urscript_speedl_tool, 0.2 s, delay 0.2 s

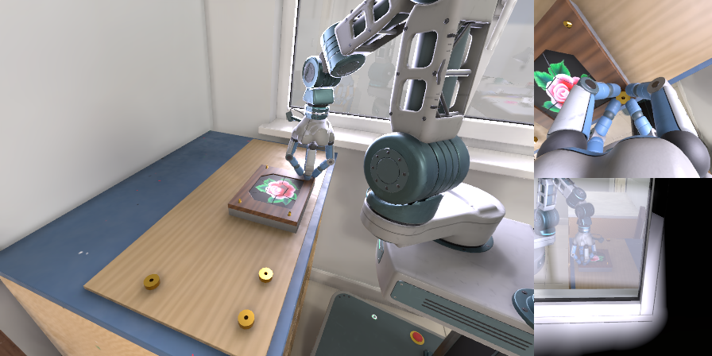R 129 333 603, 0 100 -1, 99 0 -15, 19, tips 0 -19 156, 19 0 156, 0 19 156, -19 0 156. Base. Camera 393, 2 51 86, 100 -4 0

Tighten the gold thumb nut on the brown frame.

speedl(in_tool([0.000, 0.000, 0.000, 0.00, 0.00, 0.67]), a=5)
rq_move(249)
set_thumb([0.000, 0.000, 0.000])
set_index([0.000, 0.000, 0.000])
set_middle([0.000, 0.000, 0.000])
set_ring([0.000, 0.000, 0.000])
set_base([0.000, 0.000, 0.00])
